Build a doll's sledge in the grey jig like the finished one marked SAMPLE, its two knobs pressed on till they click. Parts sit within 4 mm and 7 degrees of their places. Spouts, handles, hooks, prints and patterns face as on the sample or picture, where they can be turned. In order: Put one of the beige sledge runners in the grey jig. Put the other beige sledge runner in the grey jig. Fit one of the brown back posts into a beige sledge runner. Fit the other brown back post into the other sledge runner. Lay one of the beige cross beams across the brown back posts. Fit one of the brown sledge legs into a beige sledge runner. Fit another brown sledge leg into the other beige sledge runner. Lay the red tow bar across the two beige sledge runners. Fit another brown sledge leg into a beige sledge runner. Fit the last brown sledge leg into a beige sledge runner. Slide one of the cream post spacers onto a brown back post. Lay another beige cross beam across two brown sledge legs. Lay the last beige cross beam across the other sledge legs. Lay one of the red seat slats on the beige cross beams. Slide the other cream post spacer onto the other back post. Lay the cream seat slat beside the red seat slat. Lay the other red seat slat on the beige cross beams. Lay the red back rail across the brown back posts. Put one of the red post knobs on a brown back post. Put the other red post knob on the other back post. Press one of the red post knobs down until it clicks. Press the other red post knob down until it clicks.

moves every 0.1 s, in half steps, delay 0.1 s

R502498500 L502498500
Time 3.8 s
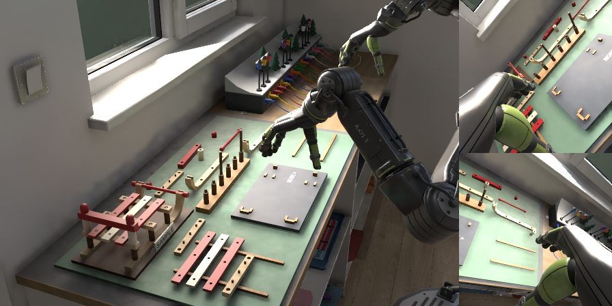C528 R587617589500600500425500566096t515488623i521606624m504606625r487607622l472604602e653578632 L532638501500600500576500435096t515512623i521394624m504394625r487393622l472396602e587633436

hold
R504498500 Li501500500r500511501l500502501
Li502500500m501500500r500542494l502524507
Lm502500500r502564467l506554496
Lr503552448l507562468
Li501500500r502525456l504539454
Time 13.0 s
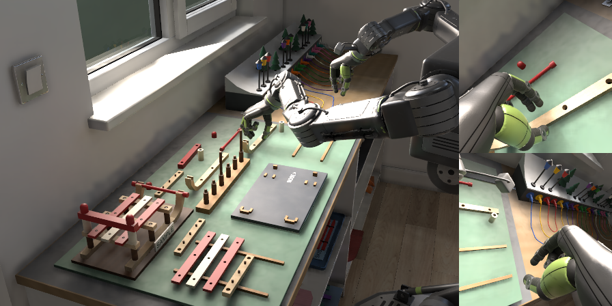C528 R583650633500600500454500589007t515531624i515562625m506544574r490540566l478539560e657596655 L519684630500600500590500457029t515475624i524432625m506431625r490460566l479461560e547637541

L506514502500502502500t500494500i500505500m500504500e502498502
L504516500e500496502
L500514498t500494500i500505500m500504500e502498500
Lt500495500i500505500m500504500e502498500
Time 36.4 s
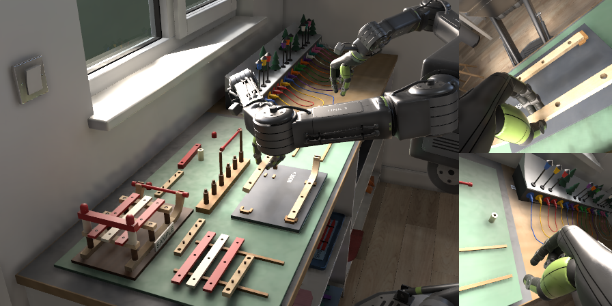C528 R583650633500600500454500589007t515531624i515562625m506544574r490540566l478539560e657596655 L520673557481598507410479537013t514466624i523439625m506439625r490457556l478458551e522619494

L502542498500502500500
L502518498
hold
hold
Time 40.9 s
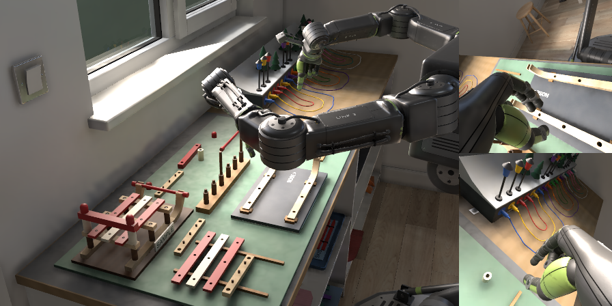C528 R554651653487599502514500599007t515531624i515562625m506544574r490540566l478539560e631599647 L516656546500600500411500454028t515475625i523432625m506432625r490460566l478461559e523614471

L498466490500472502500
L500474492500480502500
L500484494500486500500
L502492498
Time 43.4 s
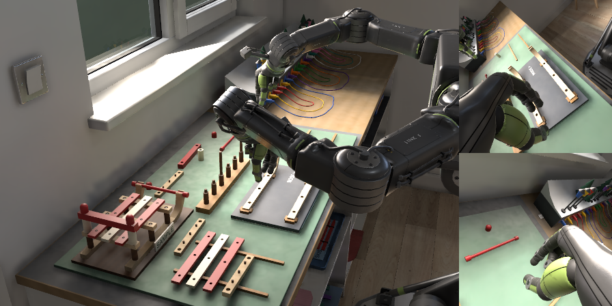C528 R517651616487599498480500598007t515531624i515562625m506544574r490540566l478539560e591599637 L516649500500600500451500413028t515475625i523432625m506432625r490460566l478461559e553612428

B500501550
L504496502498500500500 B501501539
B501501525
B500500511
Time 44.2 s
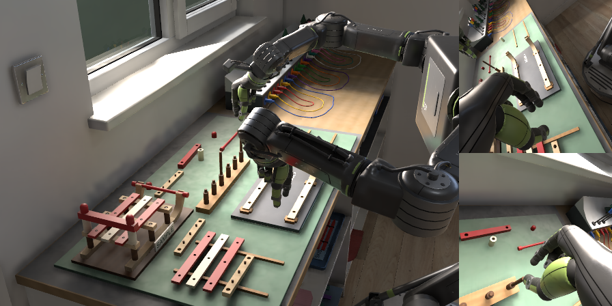C528 R502651593487599495463500593007t515531624i515562625m506544574r490540566l478539560e572599626 L523649478500600499468499405028t515475625i523432625m506432625r490460566l478461559e571612414

hold
R506514500 L500502500500494500500t500496500i500501500m500501500
R512528500 L496508498500486500500t501490498i500504499m500504499r500500498l501499499
R510532502 L492514496500478502500t500495499i500502500m500502500r500500499l501500500
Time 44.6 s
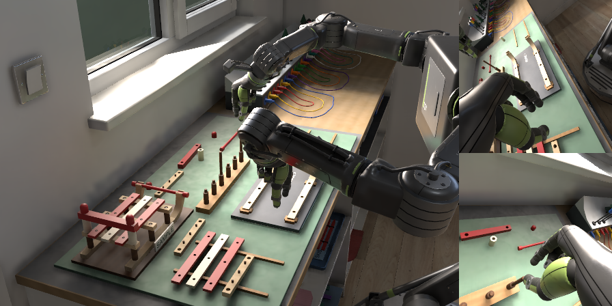C528 R503652592487599495463500593007t515531624i515562625m506544574r490540566l478539560e572600626 L522649478500600499469499405028t515474625i523432625m506432625r490460566l478461559e572612413

R504528502 L488518496500474502500t500501500r500501500
R502516502 L486520494500468502500r500500501
L486522492500466502500
L488522492500470502500
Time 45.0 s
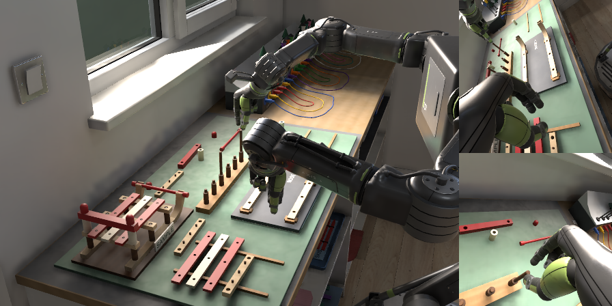C528 R504659593487599495463500593007t515531624i515562625m506544574r490540566l478539560e572603626 L519653477499600499489499401022t515471624i523434625m506434625r490460566l479461559e575613411

L490518494500472502500
L492514498500478502500
L496508500500486502500
L500502500
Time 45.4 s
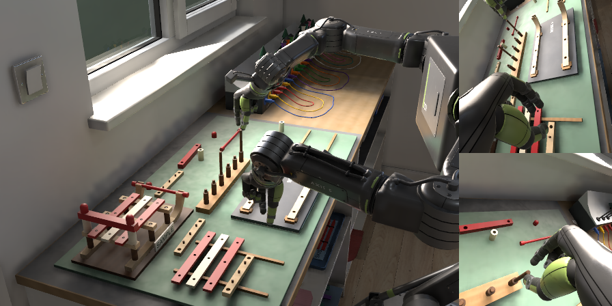C528 R504658592487599495463500593007t515531624i515562625m506544574r490540566l478539560e572603626 L517658475498600499510499401023t515472624i523434625m506434625r490460566l479461559e578614409

hold
hold
R504512502 L498502500500494500500
R504524502498500502500 L494508496500486502500
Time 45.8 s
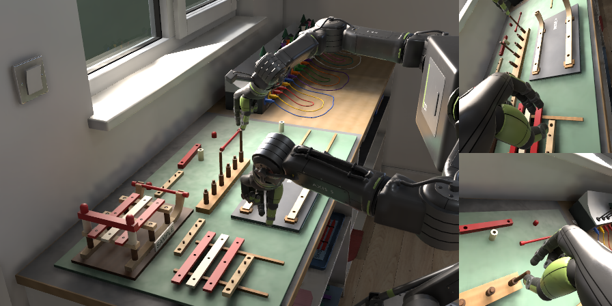C528 R504659593487599495463500593007t515531624i515562625m506544574r490540566l478539560e572603626 L516659475498600499513499401023t515472624i523434625m506434625r490460566l479461559e579614408

R504530502 L490516494500478502500
R502528502 L488520492500472502500
R502528502 L486522490498466502500
R502528502 L484522490498464502500
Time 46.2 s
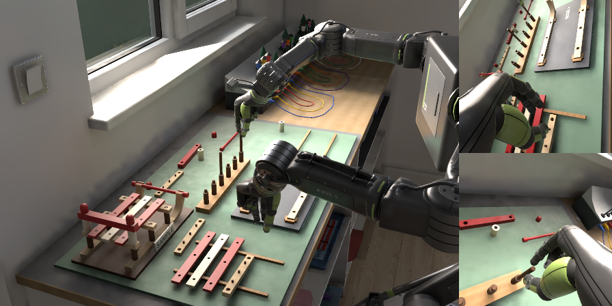C528 R504665593487599495463500593007t515531624i515562625m506544574r490540566l478539560e572606627 L514662474497600499528500404023t515472624i523434625m506434625r490460566l479461559e581614407

R502530502 L484524490500464502500
R502530502 L484526490500464502500
R502528502 L482524490498464502500e502496498
R502528500t500505500i500496500 L482524492498464502500
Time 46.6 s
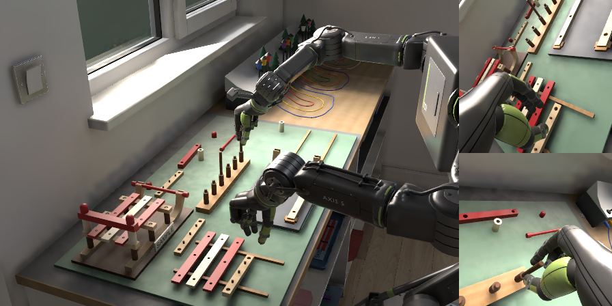C528 R504672593487599495463500593007t515531624i515562625m506544574r490540566l478539560e572610626 L510668471497600497554500416023t515472624i523434625m506434625r490460566l479461559e583615406

R502526500 L484524492498462504500
R502522502i500495500 L484526490500462502500
R502514502t500504500i501495500 L484524490500464502500
Rt500504500i501495500 L484524492498464502500
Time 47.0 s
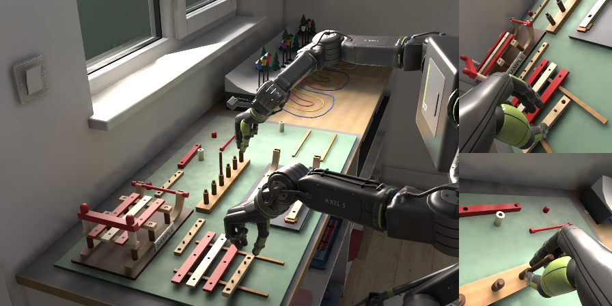C528 R504678593487599495463500593001t515535624i516558625m506544574r490540566l478539560e571613625 L505674468497600496575500434023t515472624i523434625m506434625r490460566l479461559e583616406

Rt501500500i500499500 L486522492498468502500
Rt501504498i501495498m500500499r500500499l501500499 L486520492498472502500
Rt501506497i501493497m500500497r500500497l501500498 L490518496498478500500
R502496502l501500497 L496518498500486500500
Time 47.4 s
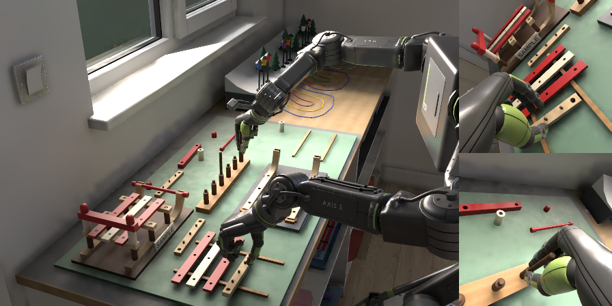C528 R504678593486599495463500593000t515536624i516556626m506544574r490540566l478539559e571613625 L502680466497600494589500455023t515472624i523434625m506434625r490460566l479461559e581618407

R504478500t500508498i501493498m500500497r500500497
R506460494500498500500t500510498i501492498m500500497r500500497l500500498 L502500500
R517458468500492500500t501511497i502491497m500500497r500500497l500500498
R529466439500486500500i502489496m500500497r500500497l501501498
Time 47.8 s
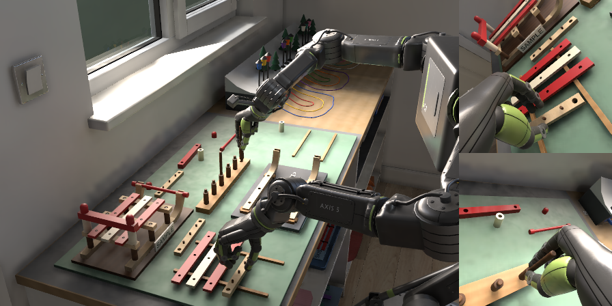C528 R504674592487599495463500593000t515537624i516555626m506544570r490540562l479539556e571611626 L501683466497600494592500460023t515472624i523434625m506434625r490460566l479461559e580619408

R540478417500482500500
R544488407500482500500t501511497i501488496m500500497r500501497l501501498
R546492403500480500500
R548494401500478500500t502511497m500500497l500500498
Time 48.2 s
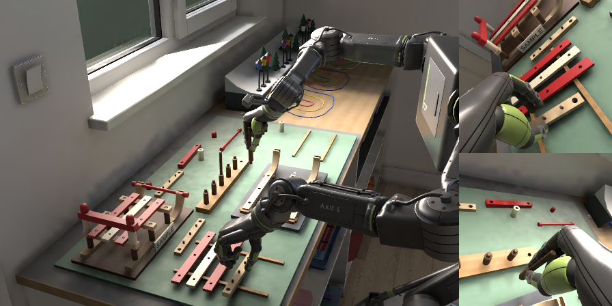C528 R512670575487599493451500587000t515537624i516555626m506544567r490540559l479540554e568609620 L501683466497600494592500460023t515472624i523434625m506434625r490460566l479461559e580619408

R546494403500480500500
R546494403498480498500m500501497r500501499l500501498
R546494403498480498500
R546492403500480500500
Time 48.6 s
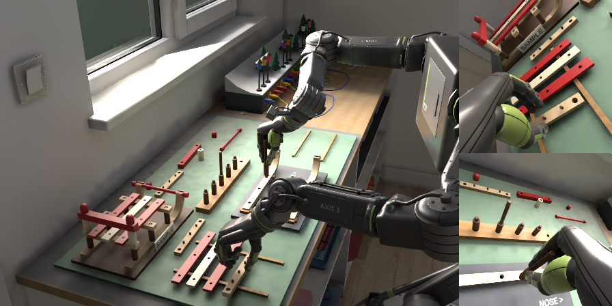C528 R521668552489599491438500579000t515537624i516555626m506544564r490541557l479541552e563609609 L501683466497600494592500460023t515472624i523434625m506434625r490460566l479461559e580619408

R546492403500478500500t502512496r499501499l500501500
R546494405500480500500
R542498417498482500500e491492430
R533504433498484500500e497510442
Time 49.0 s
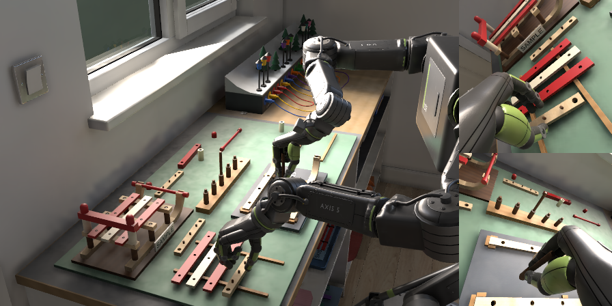C528 R531667530490599490427500568000t515537624i516555626m506545563r490542556l478542551e559609592 L501683466497600494592500460023t515472624i523434625m506434625r490460566l479461559e580619408

R521516458e501530464
R510526482498496500500e502536480
R504520498e502526492
hold
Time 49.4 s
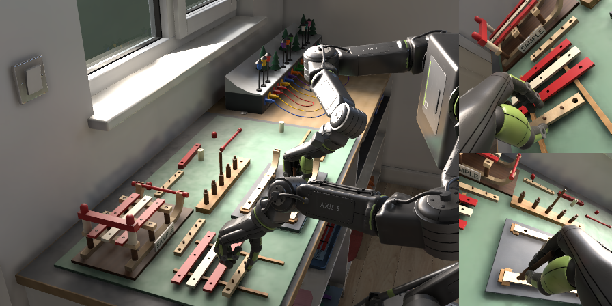C528 R535671519491599489422500562000t515537624i516555626m506545563r490542556l478542551e559613584 L501683466497600494592500460023t515472624i523434625m506434625r490460566l479461559e580618408

hold
hold
R502500502500500502500
R502500502502500504500
